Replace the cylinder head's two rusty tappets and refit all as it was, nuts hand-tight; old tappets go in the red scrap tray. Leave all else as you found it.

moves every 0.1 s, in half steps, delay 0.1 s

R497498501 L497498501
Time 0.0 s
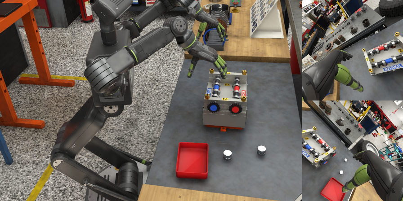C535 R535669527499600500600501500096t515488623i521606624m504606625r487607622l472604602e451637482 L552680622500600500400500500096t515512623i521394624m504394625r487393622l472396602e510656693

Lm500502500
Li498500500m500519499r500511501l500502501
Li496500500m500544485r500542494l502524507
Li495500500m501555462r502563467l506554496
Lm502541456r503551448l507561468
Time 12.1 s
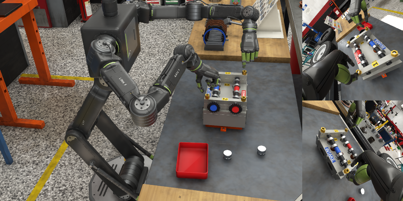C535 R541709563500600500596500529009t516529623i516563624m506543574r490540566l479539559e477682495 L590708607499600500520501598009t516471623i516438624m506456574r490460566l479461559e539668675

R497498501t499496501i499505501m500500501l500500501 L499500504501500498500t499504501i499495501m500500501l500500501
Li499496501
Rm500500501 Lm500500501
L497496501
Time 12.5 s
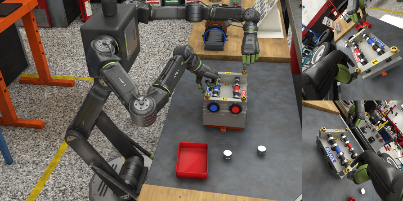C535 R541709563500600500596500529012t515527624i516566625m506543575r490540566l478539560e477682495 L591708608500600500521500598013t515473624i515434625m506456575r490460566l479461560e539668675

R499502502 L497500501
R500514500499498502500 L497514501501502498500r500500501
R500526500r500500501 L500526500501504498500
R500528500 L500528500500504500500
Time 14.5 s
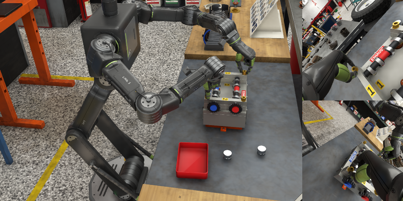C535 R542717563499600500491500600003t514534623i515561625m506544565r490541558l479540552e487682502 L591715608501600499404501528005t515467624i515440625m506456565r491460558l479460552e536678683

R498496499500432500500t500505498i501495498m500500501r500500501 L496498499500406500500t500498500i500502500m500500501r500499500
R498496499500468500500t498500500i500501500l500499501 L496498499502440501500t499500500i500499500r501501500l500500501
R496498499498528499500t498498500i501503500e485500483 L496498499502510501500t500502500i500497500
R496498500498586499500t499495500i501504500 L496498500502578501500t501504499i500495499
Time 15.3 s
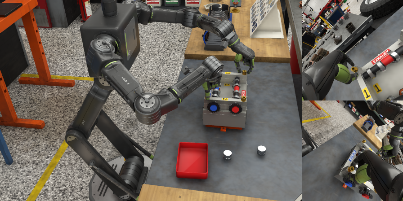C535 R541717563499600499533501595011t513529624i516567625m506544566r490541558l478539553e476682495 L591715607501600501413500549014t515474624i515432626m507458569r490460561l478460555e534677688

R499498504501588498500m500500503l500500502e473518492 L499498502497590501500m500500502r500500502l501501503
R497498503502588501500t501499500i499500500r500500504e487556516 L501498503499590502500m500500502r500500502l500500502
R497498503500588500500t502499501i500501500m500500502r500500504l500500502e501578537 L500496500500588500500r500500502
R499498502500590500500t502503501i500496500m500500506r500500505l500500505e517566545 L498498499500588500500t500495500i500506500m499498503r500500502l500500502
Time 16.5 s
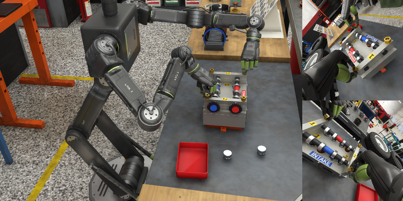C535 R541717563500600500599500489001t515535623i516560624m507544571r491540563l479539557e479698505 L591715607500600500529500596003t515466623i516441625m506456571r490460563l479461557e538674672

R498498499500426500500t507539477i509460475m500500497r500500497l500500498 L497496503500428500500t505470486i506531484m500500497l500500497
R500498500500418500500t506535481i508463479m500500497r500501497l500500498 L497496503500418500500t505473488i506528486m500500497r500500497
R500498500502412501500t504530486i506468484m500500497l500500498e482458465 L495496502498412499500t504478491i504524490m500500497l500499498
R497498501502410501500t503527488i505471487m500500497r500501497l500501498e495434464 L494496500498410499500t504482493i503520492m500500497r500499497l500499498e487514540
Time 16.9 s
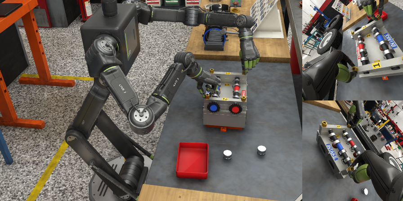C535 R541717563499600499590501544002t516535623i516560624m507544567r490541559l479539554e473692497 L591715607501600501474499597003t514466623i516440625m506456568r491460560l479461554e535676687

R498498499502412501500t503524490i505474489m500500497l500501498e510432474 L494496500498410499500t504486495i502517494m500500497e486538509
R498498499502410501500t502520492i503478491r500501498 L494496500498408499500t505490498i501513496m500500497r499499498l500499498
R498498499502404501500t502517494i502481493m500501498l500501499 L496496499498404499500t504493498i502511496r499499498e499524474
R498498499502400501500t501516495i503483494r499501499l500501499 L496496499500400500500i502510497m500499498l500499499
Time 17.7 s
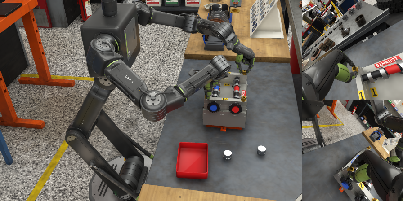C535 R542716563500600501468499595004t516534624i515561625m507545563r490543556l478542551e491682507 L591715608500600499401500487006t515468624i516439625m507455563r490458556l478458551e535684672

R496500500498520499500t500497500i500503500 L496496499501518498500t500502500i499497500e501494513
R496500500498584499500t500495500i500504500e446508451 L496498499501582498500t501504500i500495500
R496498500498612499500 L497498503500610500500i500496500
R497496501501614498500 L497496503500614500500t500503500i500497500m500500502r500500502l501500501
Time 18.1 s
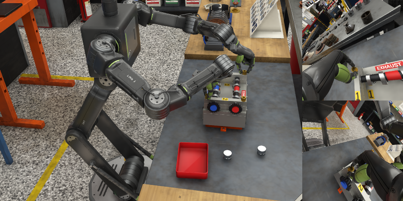C535 R542717563499600499493501600010t516530624i515565625m507545563r491542556l478541552e483683500 L591715607501600500401501512010t515471624i515435626m507456564r490459556l478459551e534683681

R499496502501608498500 L499496504498608499500t500502500m500501506r500501505l501502503e493482551
R499498502501598498500 L501498503498598499500t500502500i500499500m500500506l501501505
R499498504501592498500t500498500i500499500m500499503r499499502l501500501e474528496 L501496503498594499500
R497498503500592500500t499498500i500501500m500499506r499499504l501499504e491566524 L502498501498592499500m500499504r500500502l500500502
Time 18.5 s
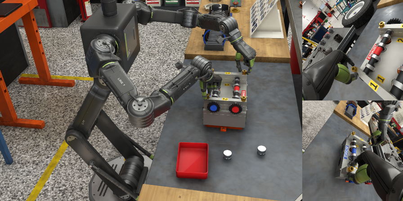C535 R541717563499600499564501577012t516529624i515566625m507545563r491542556l478541552e473685494 L591715607500600501437499577014t515473624i515433626m507457569r490460561l479461555e534680688

R497498503500592500500t499501501i500498500m499499511r500498508l501499507e504582545 L502496501498592499500t500499501i500503500m500500505r500500505l500500504
R497498501500592500500t499503501i500495500r500499508l501499506 L499498502501590498500t500496501i500505500
R499498502500590500500i500495500 L497496501499588497500t500496500i500505500
R499498502498584499500t500504499i500496499 L498498499500586500500
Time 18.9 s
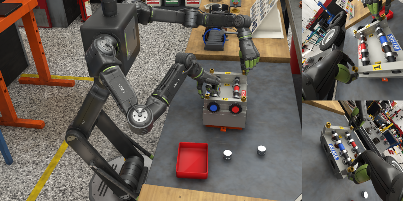C535 R541716563499600500598501520009t515529625i515564626m506543574r490540565l479539559e476697502 L591715608500600500498500600011t515471625i515436626m507456574r490460566l478461559e537677677

R497498501498572499500t502518494i503483494m500500498r500500499l500500499 L498498499500572500500t501489497i502511497m500500499r500500499l500500499
R497496501497556501500t504533486i506469486m500500497r500500497l500500497 L497498501501556498500t502477492i504523491m500500497r500500497l501500497
R497498501497532501500t505538481i507464480m500500497 L497498503501532498500t504466484i506533483
Rt505538480m500500497r500500497l501501497 Lm500500497r500500497l501499497
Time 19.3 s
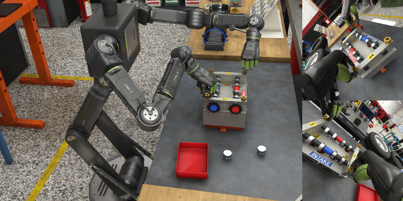C535 R542716563499600500596501473002t515534624i516560625m506543572r490540564l479539557e483700510 L591715607500600500545500589003t516466624i517440625m507456572r490460564l479461558e539670660

Rt505535483i506468483m500500497r500500497 Lt503469486i505531484m500500497r500500497l501500497
Rt504530487i505472487m500500497l501501498 Lt503472488i505528486m500500497r500500497
Rt503524490i503477490m500500497r500500497l500500498 Lt503476490i504525489m500500497r500500497l500500498
Rt502518493i502483493m500500497l500500498 Lt502481493i503519492m500500497r500500497l500500498
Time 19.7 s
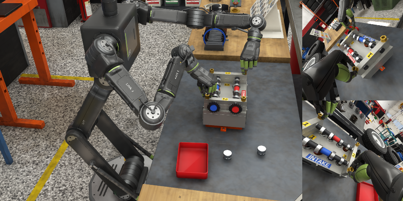C535 R542716563499600500596500471002t515534624i516560625m506544568r490540561l479540554e483700511 L591715607500600500547500588003t515466624i516440625m507456569r490460561l479461555e539670660

R497498501t502512496i499488496m500500497r500501497l500500498 L494496504t502485495i503515494m500500497l500500498
Rt505508498i496492497m501500497l500501498 Lt501488497i502513496m500500497r500499498l500499498
Rt505507498i500494498r500501498 L494496504t502490497i502511496m500500497
Rt504507498m500501498r499501499 Lt501492497i501511496l500499499
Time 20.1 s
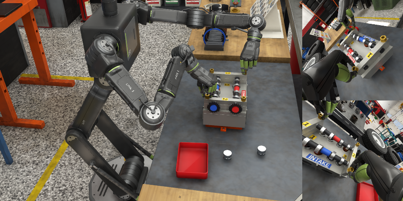C535 R542716563499600500596501471004t515533624i516560625m507544565r490541558l479541552e483700510 L591715607501600500547500588004t515466624i516439625m507456565r491460558l479460552e539670661

Rt502508498l500501499 L492496503t501493498i501510497m500499498r499499499l500499499
Rt501513496i501488496r499502499 Lt502491497i502511496
R497498503500494500500t502520493i503481493 L494496504500494500500t503484495i503518494r499498499
R497498501500470500500t502521492i503480492 L497496503500470500500t504480493i504521492
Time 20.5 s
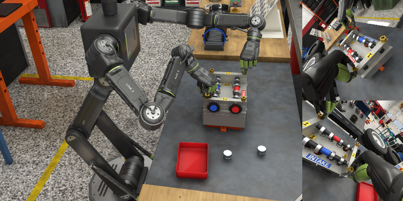C535 R542716563499600500596501471004t516534624i516561625m506545563r490542556l478542551e483700510 L591715607501600500546500589005t514467624i516439625m507455563r490459557l478459551e539671662

R497498501500444500500 L494496504500444500500t504479492i504522491
R497498501500434500500t501519493i503481493 L494496504498432499500t504481493i503520492
R497498501502426501500 L494496504497424501500t505483494i500518493e486524580
R497498501502416501500t500518494i503482493 L494496504499416502500t507486495i498515494
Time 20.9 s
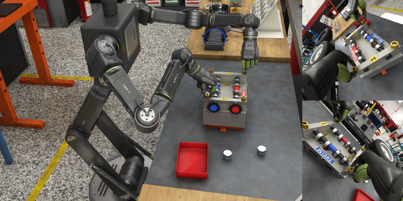C535 R542716563499600499599501511003t517534624i515560625m506545563r489543556l478542551e476696502 L591715608501600500508500600003t512465623i519440625m507455563r490458556l478459551e537678679

R497498501502410501500t501516495i503484494 L495496502500408500500t507488496i499513495r500499499
R497498501502408501500t501514495i503485494e493452469 L495496502498408499500t507491497i501511496e486514542
R498498499503408499500t500513496i502486495e507446477 L495496502498408499500t505492498i502511497
R498498499501408498500t501511496i502488496 L495496502498406499500t503491498i502513496
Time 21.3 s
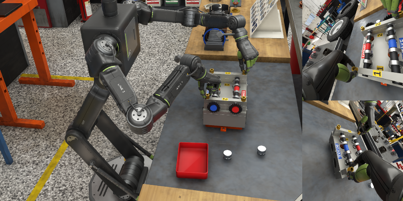C535 R542716563499600500571501570003t516534624i516561625m506545563r489543556l478542551e474688495 L591715608500600500445500584004t516465623i515438625m507455563r490457556l478458551e533680689

R498498499500404500500t500514495i502485495 L496496500498402499500t502487496i503519493
R498498499500400500500t501515495i503483494 L496498499500398500500t501488496
R498498499502392501500t500516494i503481493 L496498499500390500500t501491497i503516495
R497498501500388500500t500512496i502486495 L496498500500388500500t500493498i502511497
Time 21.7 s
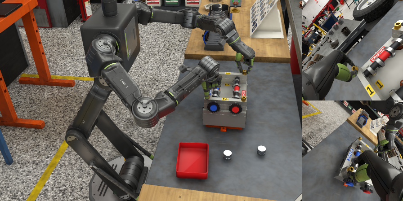C535 R542716563500600500508500600003t517535624i515561625m506545563r489543556l478542551e484686502 L591715608500600500403500526003t517465624i515438625m507455563r490457556l478459551e535681681

R497498501500410500500t500504499i501495499 L497496501501410498500t500497499i500504499
R497498501500448500500t500499500i500501500 L497496501501446498500t500501500i499499500
R496498500498518499500t500497500i500503500 L497498501500518500500t500502500i499496500
R497498501498582499500t500495500i500504500e448508452 L497498501502582501500t501504500i500494500e494494566
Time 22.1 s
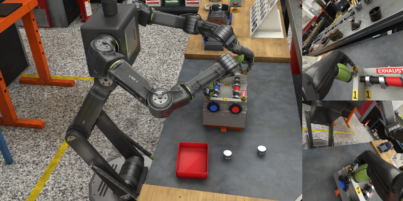C535 R542716563499600501458499591005t516533624i515563625m506545563r489543556l478542551e491685508 L591715607501600499403501475006t517467624i515437626m507455563r490457556l478459551e536682673

R497498501498612499500 L495496502503612499500t499506500m500501505r500502504l500500503
R497498501498616499500t500497500m500500501 L495496502500616500500t498506500i500498500m500501504r500501503l500501503
R497498501501606498500t500498500m500499503r500499502l500499501 L499498502498608499500m499500506r500502507l501502506e493478551
R499498502501598498500t500498500m500499505r500500503e457516479 L501496503498600499500m499500503r500500504l500501503
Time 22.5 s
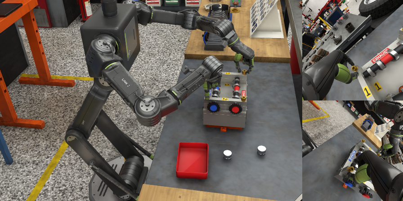C535 R541716563499600499534501594011t516529624i515566625m506544564r489543556l478542551e476686496 L590715608500600501414499550014t516473624i515432626m507456567r490458559l478459554e534680688

R499498504501592498500i500501500m500499505r500500504l501498505e474548507 L502494501498594499500r500500504l500500503
R499498504501590498500t499498501m500500503r500499504l501499503e488568530 L500498500498590499500m500500502r500500502l500500502
R499496502500590500500t499499501i500499500m500500507r501497506l501498507 L500496500498588499500i500502500m500500505r500501503l501501503
R497496501500590500500t499504500i500495500r500498506 L499496502498590499500t500496501i500506500m500500505
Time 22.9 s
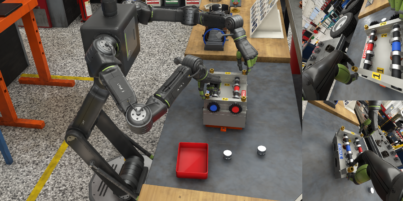C535 R542716563499600500586500552014t516527624i515568626m506543569r490542561l478540555e473696500 L591715608500600501465499594015t515474624i515432626m506456570r490459564l478460558e535677685

R497498501498592499500t500506500r500499504e533528543 L497498501500592500500
R497498501498590499500i500495500 L498498499500590500500t500496500i501506500
R499498502498574499500t501514496i502486496m500500499r500500499l500501499 L498498499500574500500t500499499i501503499
R499498502498548499500t503528489i505472488m500500497r500500497l501500498 L497498501500550500500t500491497i501511497m500500499r500500499l500500499
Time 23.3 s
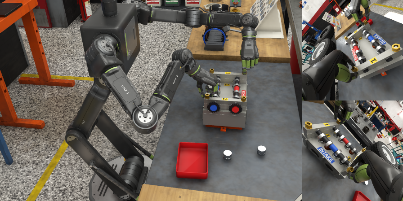C535 R542716563500600500599500489006t515532625i516562626m506543574r490540566l479539560e480701509 L591714608500600500530500596008t515470625i516437626m506456574r490460566l479461560e539672667

R497498501499502502500t503530487i505472487l501500497 L499498504501502498500t501482494i502519493m500500497r500500497l501500497
R497496501499458502500t503527489i504476489m500500497r500500497l501501497 L499498504501458498500t503472489i505529487
R497496501500438500500t503523491i504479491m500500497r500500497l501500497 L496496505501436498500t505462481i508537478m500500497r500500497
R497498501500428500500t502518494i502484494m500500497r500500497l500500498 L498496506500428500500t505467484i507534481m500500497r500500497l501500497
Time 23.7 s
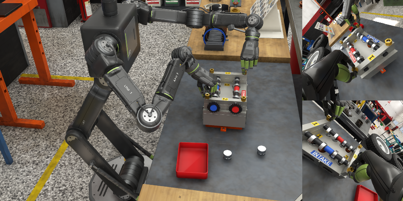C535 R542716563499600500600501496002t515534624i518559625m506543571r490540562l479539556e477700506 L591715607500600500524500597003t514466623i516441625m506456571r490460563l479461557e538675674

R497498501500418500500t503514495i499487495m500500497r500500497l500500498 L499496504498416499500t506470487i506530485m500500497
R497498501500410500500t503509497i498491497m500500497r500501497l500500498 L499496504498408499500t506476490i504526488m500500497r500500497e484508569
R497498501500408500500t503507498i500493498m500500497l500501498e490452464 L497498503498408499500t505484495i503518493m500500497r500499497l500500498e486510548
R498498499502410501500t501508498m500500497r500501498l500501498e504438467 L497498503498410499500t505489497i502513496m500500497l500500498e487526523
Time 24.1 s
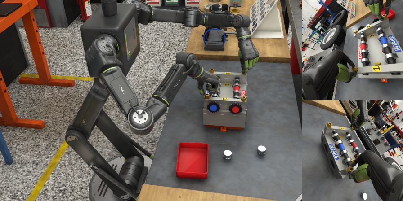C535 R542716563500600499584501554003t516533624i516561625m507543567r490540559l479539553e473693498 L591715607500600500463500593003t513465623i517440625m506456568r490460560l479461554e534679688

R498498499502412501500t501511497i502490497m500500497r500501498 L497496503498410499500t505494499i499510497m500500497r500499497l500499498
R496498499502408501500t500511497i502489496m500501498l500501499 L497498503500404500500t505496499i499507498m500500497
R497498501502402501500t499509497i501490496r500501499l500501499 L497498503500400500500t504499500i500506498m500499498r499499499l500499500
R497498501499394502500t499507498i501490497m500501499r499501499l500501499 L497498503501392498500t502500500i501505499m500500501r499499501l500499501
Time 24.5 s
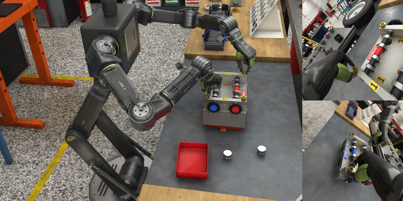C535 R542716563500600500532500595003t517535624i516562625m507544564r490542557l478541552e479688499 L591714608500600500413500549004t516466624i515438626m506456564r490459557l479460552e534682685

R497498501500386500500 L496498500501386498500i500504499r500500501
R497498501502402501500t500503499i501495499r500501500 L496498500501400498500t499500500i500502500m500500501
R497498501500432500500t501500500i500501500m500500501r501499501l500499501 L496498500501430498500i499500500m500500499r500501499l500501499
R496498500498496499500t500498500i500503500 L496498500501496498500t500502500i500498500r500500499
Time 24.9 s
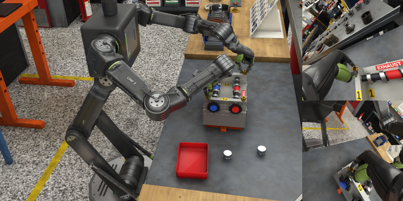C535 R542716563499600501461499592004t516534624i515562625m507545563r490542556l478542551e492685509 L591715608501600500402500478006t516467624i515437626m506456565r490458558l478459553e536683671

R496498500498568499500t500496500i500504500 L497498501500568500500t500504500i500496500
R496498500498608499500t500496500i500504500e431512441 L497498503500606500500t500506500i500494499m500500502r500500502l501500502e489492584
R497496501499616497500t500496500i500502500m500499501r500500501l501500501 L497496503500614500500t499504500i500496499r500502503l501500504
R499498502501610498500t499497500i500501500m500499505r500499504l501498502 L499494502498610499500t499503500m500501507r500501506l501500503e493478557
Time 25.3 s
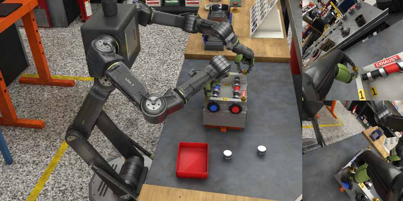C535 R542716563499600499509501600011t516530624i515567625m507545564r491541557l478541552e480687499 L590715608500600501403500526013t516472624i515432626m506456565r490459558l479460553e534682684

R499498502501598498500t499497500m500500506l501499505 L500496500498602499500m500500505r500500504l500501505
R499498502501592498500e470538501 L502496501498596499500i500501500m500500503r500501503
R499498504501592498500m499501504r499501504l500500503e484572530 L502496501498592499500m500500502r500500502l500500503
R499498504500594500500r499500504l500500502e502564539 L499496502498592499500m500500502r500500502
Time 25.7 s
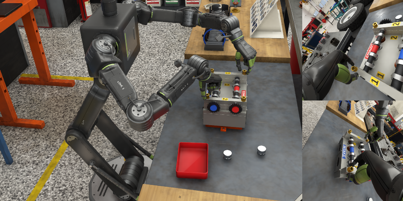C535 R542716563500600499572501569014t516527624i515567625m507544570r491540561l479539556e473694499 L591715608500600501446499584015t515474624i515432625m507456570r490460563l478461558e534679687

R497496501500594500500t499504500i500495500m500499504r500500504l500500503 L499498502498592499500t500496500i500504500m500500504r500499502
R497496501500592500500 L500498500498592499500i500504500
R497498501498592499500i500495500 L498496499498592499500t500496500i500505500
R499498502498578499500t500504500i500497500 L496498499501578498500t500497500i500505500
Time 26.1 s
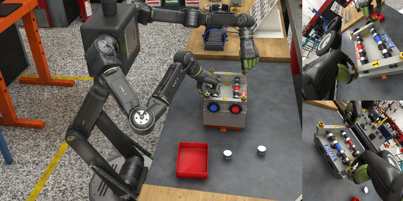C535 R542716563500600500600500507008t515530624i516563626m506543574r490540566l478539559e478701507 L591714608500600500511500599010t515471624i515435625m507457574r490460565l479461559e538675673

R497498501498556499500t501508498i501490497m500500499l500500499 L497498501501558498500i500503499
R497498501499512502500t503523492i504476490m500500497r499500497l500500498 L499498504501512498500t501481494i503519493m500500498r500500499l500500499
R497498501499466502500t503526489i505474488l501500497 L497498503501464498500t503467485i506532484m500500497r500500497l501500497
R497498501499440502500t503526489m500500497r500500497 L496498505500438500500t505462480i508536480m500500497
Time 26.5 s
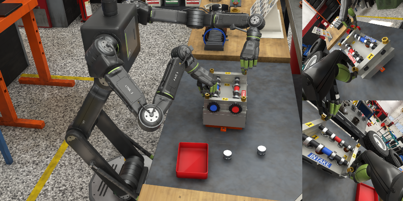C535 R542716563499600500598501482003t515533624i516559625m507543572r490540564l478539558e480702509 L591714607501600500536500593003t515467624i516440624m507457573r490460565l478461559e538674669

R497498501500430500500t502525490m500500497r500500497l501501497 L496496505500430500500t505465482i507534481m500500497r500500497
R497498501500418500500t502523491i505477490m500500497 L497496503500420500500t507467484i507533483m500500497r500500497l501500498e484518575
R496498500500412500500t502521492i504479491m500500497r500500497l500500498 L497496503498412499500t507470486i506531485m500500497l500500498
R496498500502408501500t501517494i503482493m500500497r500501497l500500498 L497496503498408499500t506476490i505525489m500500497r500500497l500500498
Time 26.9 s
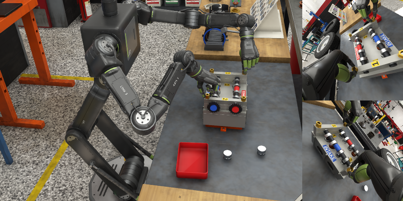C535 R542716563499600499593501536003t516533624i516559625m507543569r490540561l479540555e474698501 L591714608500600501483499599002t513465623i516440625m507456569r490460561l479461555e535679685

R496498499502408501500t501514495i503484494m500500497l500500498e502470484 L497498503498408499500t505481493i504521492m500500497l500500498e488510530
R496498499502406501500t501511496i502487495m500500497r500501497l500501498e518466492 L495498502498406499500t504488496i503514495m500500497r500499497l500499498
R496498499500404500500t500510497i502488496m500500497l500501498 L495498502500402500500t503492498i502511497m500500497l500499498
R498498499502400501500i502487496m500501498r500501498 L496498500500400500500t503494499i500510497m500500497
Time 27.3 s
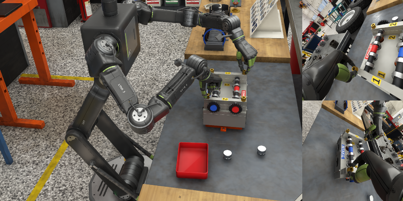C535 R542716563500600500550501586003t516534623i516560625m507544565r490541557l478541552e477692499 L591714608501600500425501566003t515465623i517438625m507456566r491459558l479460553e534680688

R498498499502394501500t500515495i503481493m500501498l500501499 L496498499500394500500t503494498m500499498r499499499l500499499
R498498499500386500500t500516494i503480492 L497498501500386500500t502493498
R496498499500398500500t500508498i501490497 L497498501501398498500t501497499i501505499
R496498499501426503500t500499500i500501500m500499501r500499500l500499500e551474539 L496498499501426498500t499500500i501500500m500501501r501501500l500501500
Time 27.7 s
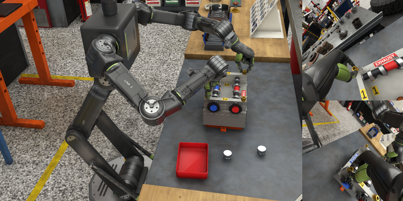C535 R542716563500600500475500597003t516534623i515560625m507545563r490542556l478542551e490688509 L591714608501600499400500493004t517466624i516438625m507455563r490458557l478459552e536682675

R498498499499458502500t500497500i500503500 L496498500502458501500t499502500i500497500
R498498499500482500500t500495500i500504500 L497498501502484501500t500504500i500495500
Ri500503500 Lt500507500i499495500m500500503r500501502l500500502
Li499497500m500500506r499499505l501501505
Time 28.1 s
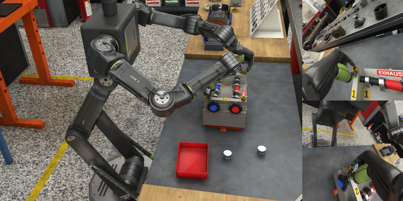C535 R542716563500600501450499587009t516530624i515565625m507544564r490541556l478541551e493686512 L591714608501600500406501467009t516469624i516434626m507456564r491459557l478460552e536682669

Rt500498500m500500502r500500502l501500501 Lm500500506r499500505
Ri500501500m500500506r500499503 Lm499500506r500501504
Rt500498501i500501500r500499507l501499505 Lm499500502r500501503l500500502
Ri500501500m499500506l500499504 L500498500m500500502l500500502
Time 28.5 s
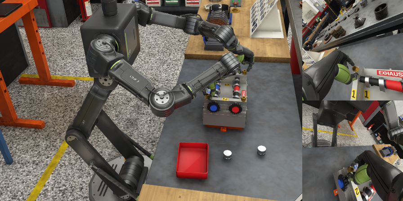C535 R542716563500600501450499587012t515528624i515567626m507543568r490540559l478541552e494686512 L591714608501600500406501467014t515474624i515432626m506457572r490460563l479461557e536682669

Rm499500505 Lm500500502r500500502
Rt500499500r500500502l500500502 L498498499r500500502l500500502
Rr500500502
Rl500500502
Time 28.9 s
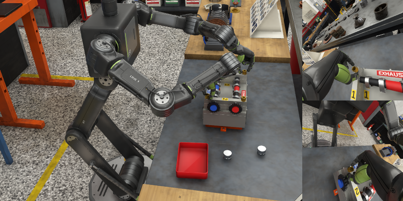C535 R542716563500600501450499587014t515526624i515568626m506543573r490540564l478540557e494686512 L591714607501600500405501467014t515474624i515432626m506457573r490460565l479461559e536682669

R497498501498512499500m500500501r500500502l500500502 L497498501500510500500
R497498501498554499500 L497498501500552500500e497494551
R496498500498594499500l501499501e439516446 L499498504500596500500
R495498502500612500500 L498496506500614500500
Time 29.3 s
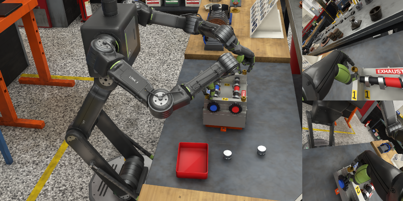C535 R542716563500600500475500597014t515526624i515568626m506543574r490540566l478540559e487688505 L591715607500600500400500493014t515474624i515432626m506457574r490460566l478461560e536681678

R497496503500612500500 L497496503498614499500
R497498501501604498500 L499496504498606499500e493486546
R499498502501596498500e458518481 L501496503498598499500
R499498504502590501500e475544509 L501496503498592499500
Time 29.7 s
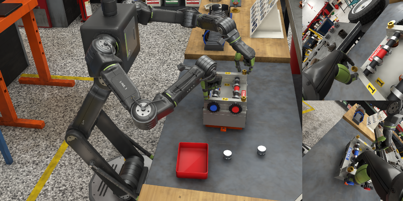C535 R542716563500600499551501586014t515526624i515568626m506543574r491540566l479539559e474691497 L591714608500600501425500567014t515474624i515432626m506457574r490460566l478461560e534678689

R499498502500590500500e489546522 L501498503498590499500
R497498501500588500500t500502500i500497500 L500498500498588499500t500499501i500503500
R497496501498586499500t500505500i500494500 L500496500500588500500t500497501i500506500
R497498501498584499500 L498496499500588500500t500496500
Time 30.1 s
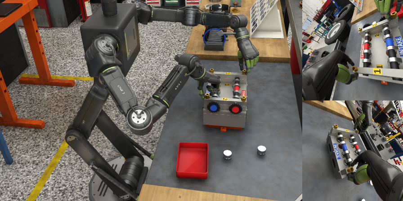C535 R541716563499600500593501537013t515527624i515566626m506543574r491540566l479539559e474698502 L591715608500600500483500598014t515473624i516433626m506457574r490460566l478461560e536677681

R499498502498584499500t500504500i500495500 L497498501501584498500t500494500i500505500
R499498502500568500500i500495499 L497498501499570497500t500488497i501512497r500499499l500500499
R497496501500544500500t501514495i502484494m500500498r500501498l500501499 L497498501500548500500t502475490i504526489m500500497r500499498l501500498
R497498501498500499500t502519493i504479491m500500497r500500497l500500497 L497498503501502498500t499500500i500501500m500500501r500500501l501500500
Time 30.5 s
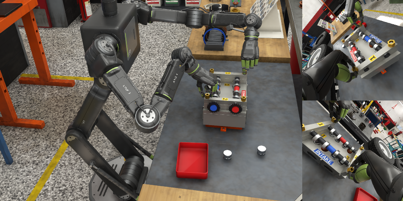C535 R542716563500600501599501484006t515531624i515561626m506543574r491540566l479539559e480702510 L591715607500600499537501593004t516467624i516439626m506457574r490460565l478461559e539671664

R497498501497458501500t502516494i503482493m500500497 L495496502501458498500i499500500
R496496500499436502500t502522491i504478490m500500497r500500497l501500497 L493496506500436500500t502497500i495503499m500500502r500500501l500500501
R497496501500426500500t503529487i505471485m500500497r500500497 L496498505500428500500t503489497i500512496m500500498r500500498l500499498e485522576
R497498501502418501500t502527488m500500497l501501498 L499498502500418500500i501513495m500500497r500500497l500500497
